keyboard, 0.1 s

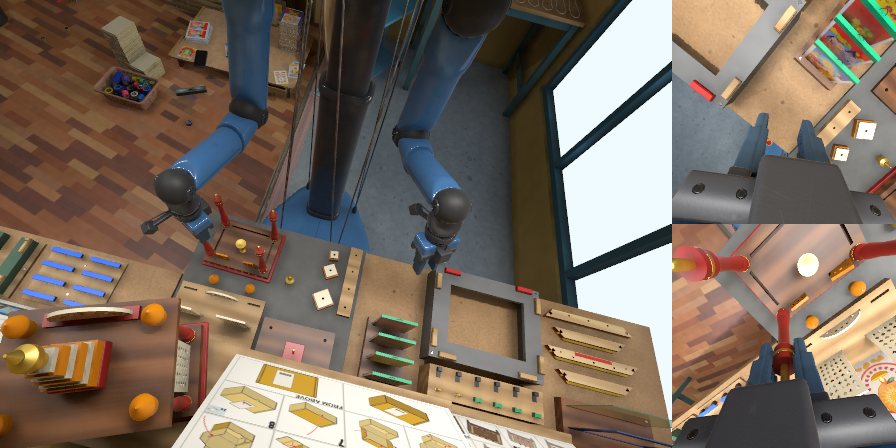R -250 837 376, 0 100 0, 73 0 -68, 23. L 331 788 295, 8 97 -24, -95 0 -30, 35. Base. Camera 1822, 11 89 45, 99 -13 0

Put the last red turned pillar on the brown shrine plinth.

R> d1 f1 x23
